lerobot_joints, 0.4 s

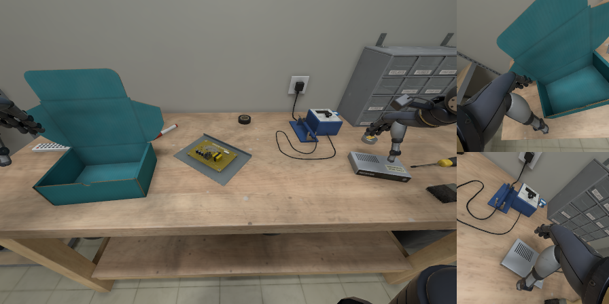R joints 79 106 -65 107 80 -70 29, 401 -585 102, 0 1 -100, 90 -43 0, 96, tips 15 -19 119, 21 112 121, 4 112 122, -13 113 118, -28 110 98. L joints 87 60 -51 103 72 -98 35, 544 325 199, 0 0 -100, -100 0 0, 96, tips 15 12 123, 21 -106 124, 4 -106 125, -13 -107 122, -28 -104 102. Torso joints 583. Base. Camera 132 -24 424, 73 -21 -64, -28 -96 0
{"right_j1.pos": 79.4, "right_j2.pos": 106.3, "right_j3.pos": -65.3, "right_j4.pos": 107.1, "right_j5.pos": 80.3, "right_j6.pos": -70.0, "right_j7.pos": 28.9, "right_grip.pos": 100, "right_thumb_x.pos": 15.1, "right_thumb_y.pos": -18.5, "right_thumb_z.pos": 119.2, "right_index_x.pos": 21.0, "right_index_y.pos": 111.6, "right_index_z.pos": 120.7, "right_middle_x.pos": 3.9, "right_middle_y.pos": 112.3, "right_middle_z.pos": 122.1, "right_ring_x.pos": -12.6, "right_ring_y.pos": 113.2, "right_ring_z.pos": 118.0, "right_little_x.pos": -27.9, "right_little_y.pos": 109.7, "right_little_z.pos": 98.3, "left_j1.pos": 87.5, "left_j2.pos": 59.5, "left_j3.pos": -50.7, "left_j4.pos": 102.6, "left_j5.pos": 72.3, "left_j6.pos": -97.6, "left_j7.pos": 35.2, "left_grip.pos": 100, "left_thumb_x.pos": 15.1, "left_thumb_y.pos": 12.0, "left_thumb_z.pos": 123.1, "left_index_x.pos": 21.1, "left_index_y.pos": -105.7, "left_index_z.pos": 124.2, "left_middle_x.pos": 4.0, "left_middle_y.pos": -106.2, "left_middle_z.pos": 125.3, "left_ring_x.pos": -12.5, "left_ring_y.pos": -106.9, "left_ring_z.pos": 121.5, "left_little_x.pos": -28.1, "left_little_y.pos": -104.4, "left_little_z.pos": 102.2, "t1.pos": 583.3, "forward.pos": 0.0, "left.pos": 0.0, "turn_left.pos": 0.0}

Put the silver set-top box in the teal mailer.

{"right_j1.pos": 78.1, "right_j2.pos": 107.9, "right_j3.pos": -66.8, "right_j4.pos": 102.5, "right_j5.pos": 79.9, "right_j6.pos": -67.6, "right_j7.pos": 27.7, "right_grip.pos": 100, "right_thumb_x.pos": 15.1, "right_thumb_y.pos": -18.6, "right_thumb_z.pos": 119.7, "right_index_x.pos": 21.4, "right_index_y.pos": 111.8, "right_index_z.pos": 120.7, "right_middle_x.pos": 3.9, "right_middle_y.pos": 112.0, "right_middle_z.pos": 122.1, "right_ring_x.pos": -12.6, "right_ring_y.pos": 113.1, "right_ring_z.pos": 118.1, "right_little_x.pos": -28.2, "right_little_y.pos": 110.3, "right_little_z.pos": 97.9, "left_j1.pos": 87.5, "left_j2.pos": 59.6, "left_j3.pos": -50.7, "left_j4.pos": 102.6, "left_j5.pos": 72.3, "left_j6.pos": -97.6, "left_j7.pos": 35.2, "left_grip.pos": 100, "left_thumb_x.pos": 15.1, "left_thumb_y.pos": 12.0, "left_thumb_z.pos": 123.1, "left_index_x.pos": 21.1, "left_index_y.pos": -105.7, "left_index_z.pos": 124.2, "left_middle_x.pos": 4.0, "left_middle_y.pos": -106.2, "left_middle_z.pos": 125.3, "left_ring_x.pos": -12.5, "left_ring_y.pos": -106.9, "left_ring_z.pos": 121.5, "left_little_x.pos": -28.1, "left_little_y.pos": -104.4, "left_little_z.pos": 102.2, "t1.pos": 583.3, "forward.pos": 0.0, "left.pos": 0.0, "turn_left.pos": 0.0}
